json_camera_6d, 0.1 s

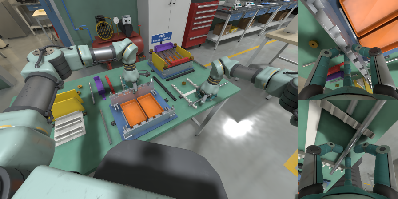R 336 4 690, 0 66 75, 48 66 -58, 30, tips 0 -23 133, 19 11 132, -20 11 132. L -98 -57 660, -1 69 73, 47 65 -60, 9, tips 0 19 146, 5 -7 142, -6 -7 142. Base. Camera 1333, 0 -66 -75
{"right": {"position": [0.336, 0.004, 0.690], "rotation": [0.879, -0.358, 0.317, 0.478, 0.661, -0.578], "gripper": 0.030, "thumb": [0.000, -0.023, 0.133], "index": [0.019, 0.011, 0.132], "middle": [-0.020, 0.011, 0.132]}, "left": {"position": [-0.098, -0.057, 0.660], "rotation": [0.883, -0.335, 0.328, 0.468, 0.646, -0.603], "gripper": 0.009, "thumb": [0.000, 0.019, 0.146], "index": [0.005, -0.007, 0.142], "middle": [-0.006, -0.007, 0.142]}, "base": [0.000, 0.000, 0.000]}

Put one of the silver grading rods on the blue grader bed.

{"right": {"position": [0.336, 0.004, 0.689], "rotation": [0.879, -0.358, 0.316, 0.478, 0.661, -0.578], "gripper": 0.028, "thumb": [0.000, -0.022, 0.133], "index": [0.018, 0.010, 0.132], "middle": [-0.018, 0.011, 0.132]}, "left": {"position": [-0.098, -0.057, 0.658], "rotation": [0.883, -0.335, 0.328, 0.469, 0.645, -0.604], "gripper": 0.000, "thumb": [0.000, -0.001, 0.135], "index": [-0.008, 0.004, 0.130], "middle": [0.008, 0.004, 0.130]}, "base": [0.000, 0.000, 0.000]}
